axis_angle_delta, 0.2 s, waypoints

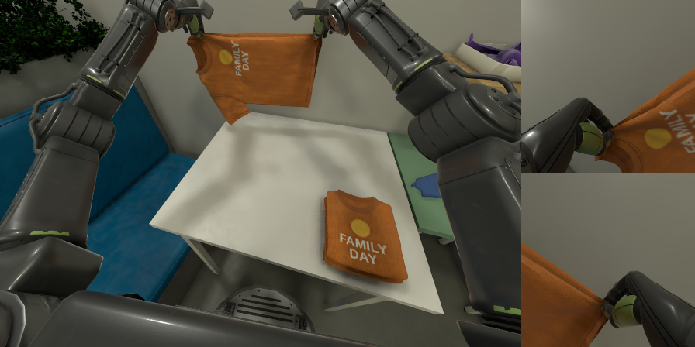R 794 -57 367, 64 7 -76, 76 7 65, 0, tips 17 46 121, 16 61 126, 4 53 124, -12 51 122, -27 52 109. L 761 303 366, 65 4 -76, -76 -7 -65, 0, tips 15 -45 122, 17 -60 126, 4 -56 126, -13 -50 122, -27 -51 110. Base. Head 9 49. Camera 102 13 492, 65 10 -75, 15 -99 0

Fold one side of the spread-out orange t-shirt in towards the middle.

right position: 0.0 0.0 0.0; thumb: 0.2 2.6 -1.5; index: 0.4 -2.3 -1.0; middle: 0.1 -0.6 -0.4; ring: 0.0 0.1 0.0; little: 0.0 0.0 0.0
left position: 0.0 0.0 0.0; thumb: 0.5 -2.7 -1.5; index: 0.3 2.4 -1.0; middle: 0.1 1.2 -0.6; ring: 0.0 0.0 0.0; little: 0.0 0.0 0.0
base: 0.0 0.0 0.0
head: 0.1 0.0
